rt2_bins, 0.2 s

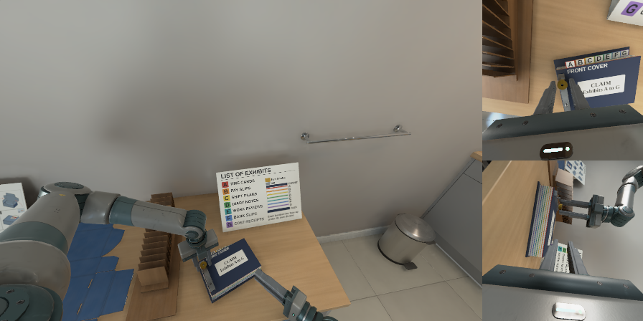R 454 85 102, 34 94 -5, 2 5 100, 24. L 427 301 78, 0 0 -100, 75 -66 0, 35. Base. Camera 137 32 852, 75 29 -59, 36 -93 0

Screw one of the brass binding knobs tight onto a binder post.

0 128 128 128 128 128 128 207 128 128 128 128 127 208 186 128 128 128
